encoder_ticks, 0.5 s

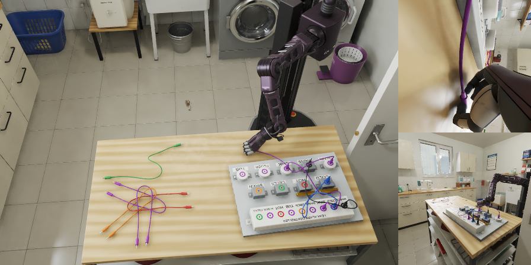R joints -7 104 -51 95 46 -67 87, 158 -653 1, -66 -25 -71, 35 -94 0, 8, tips 14 25 90, 15 55 91, 5 37 62, -8 34 55, -18 33 50. Torso joints 673. Base. Camera 765 -1467 1427, -46 40 -79, 68 73 -3
1965,3232,1465,3134,2577,1282,3041,8,14,25,90,15,55,91,5,37,62,-8,34,55,-18,33,50,673,0,0,2048

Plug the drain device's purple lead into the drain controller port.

1966,3231,1471,3139,2577,1273,3039,3,15,27,91,16,49,92,5,37,63,-8,34,55,-18,33,50,672,0,0,2048
